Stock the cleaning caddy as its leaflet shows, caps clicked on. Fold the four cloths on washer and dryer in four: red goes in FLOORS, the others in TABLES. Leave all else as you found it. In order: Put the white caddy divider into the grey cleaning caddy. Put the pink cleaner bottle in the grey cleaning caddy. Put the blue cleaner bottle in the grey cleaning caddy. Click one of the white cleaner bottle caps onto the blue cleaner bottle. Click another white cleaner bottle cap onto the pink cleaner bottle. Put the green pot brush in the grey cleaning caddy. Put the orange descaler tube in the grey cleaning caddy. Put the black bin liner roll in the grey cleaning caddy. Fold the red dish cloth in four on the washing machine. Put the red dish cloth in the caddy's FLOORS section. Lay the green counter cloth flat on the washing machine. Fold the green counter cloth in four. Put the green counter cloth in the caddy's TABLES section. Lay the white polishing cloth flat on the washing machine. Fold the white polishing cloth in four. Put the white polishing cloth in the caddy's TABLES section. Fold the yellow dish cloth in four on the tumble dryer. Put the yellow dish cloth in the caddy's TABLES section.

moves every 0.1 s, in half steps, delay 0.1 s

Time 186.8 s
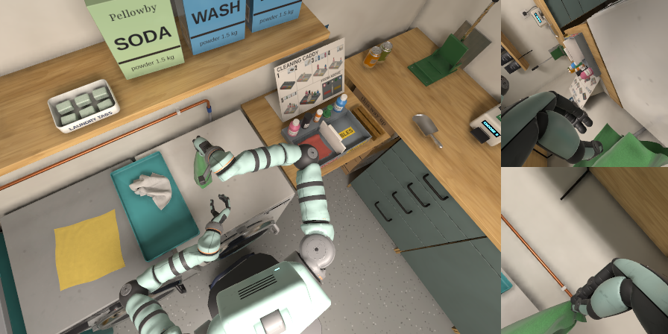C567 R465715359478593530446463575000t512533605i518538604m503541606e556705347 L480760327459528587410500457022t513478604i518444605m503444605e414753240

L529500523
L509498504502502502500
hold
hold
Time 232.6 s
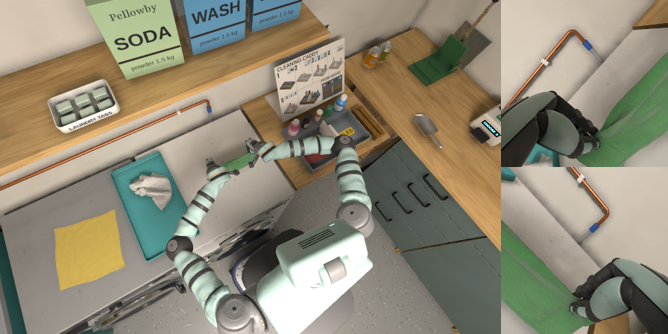C567 R513782390496600506450493586000t513531605i519541605m504540605e601728369 L471782366497600506549507413000t512472605i519461604m503459606e450743276

R512508477504500501500 L512506477
R512508477504500501500 L512508477502500502500
R512512477505500503500 L510512478505500503500
R510514478507500505500 L510514478507500505500
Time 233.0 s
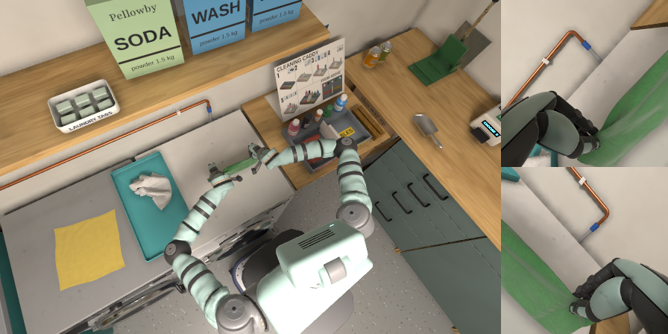C567 R516784385495599509450489586000t513531605i519541605m504540605e604730369 L473784361495599509549510414000t512472605i519461604m503459606e448745273

R512514477509500504500e507512497 L512514477509500504500
R512514477509500504500 L512514477509500504500
R512516477507500505500 L512516477509500504500
R510516478507500505500 L512516479509500504500
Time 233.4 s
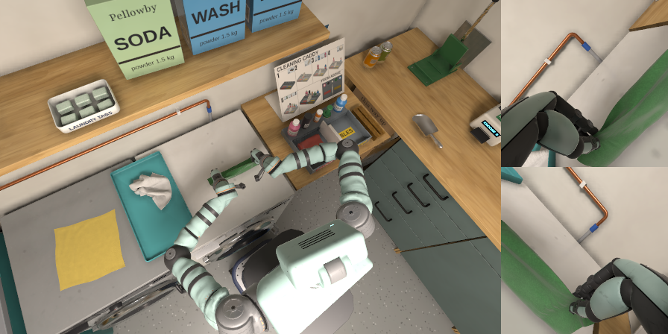C567 R518788381491598515451482585000t513531605i519541605m504540605e606733368 L476788357491599515549517414000t512472605i519461604m503459606e448750269

R512516477509500504500 L512516479507500505500
R512516477509500504500 L512516477507500505500
R512516477509500504500 L512516477509500504500
R510516478509500504500 L510516478509500504500
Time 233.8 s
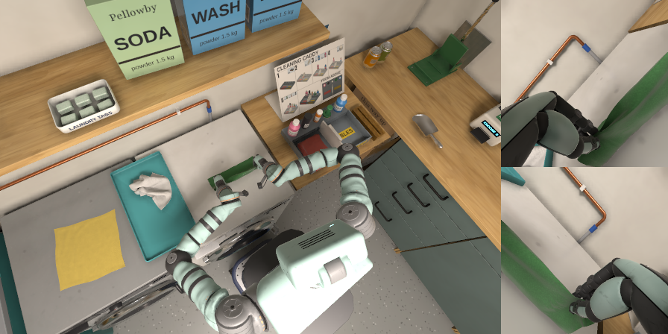C567 R520792377487597521452475584000t513531605i519541605m504540605e608738366 L478792353488597521548524416000t512472605i519461604m503459606e448755265

R510514478509500504500 L510514478509500504500
R512514479509500504500 L512516477507500507500e503512485
R512516479509500504500 L512516477507500507500e504512487
R512516477507500505500 L512516477509500504500e503516485
